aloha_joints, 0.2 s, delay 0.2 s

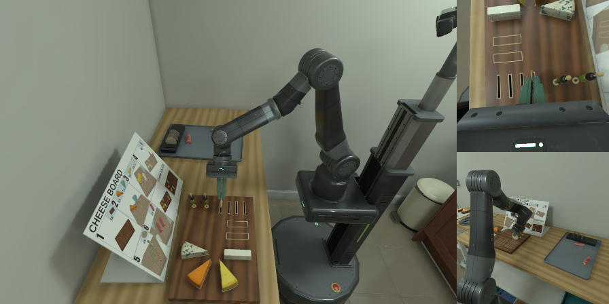R joints -13 34 83 36 60 -93, 540 176 85, 0 52 -85, 100 -1 0, 3. Torso joints 412. Base. Camera 516 774 782, 0 -78 -63, -100 -2 2
[-0.234, 0.589, 1.451, 0.621, 1.049, -1.632, 0.03, 0.412, 0.000, 0.000, 0.000]

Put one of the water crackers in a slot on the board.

[-0.236, 0.597, 1.456, 0.626, 1.037, -1.639, 0.05, 0.412, 0.000, 0.000, 0.000]
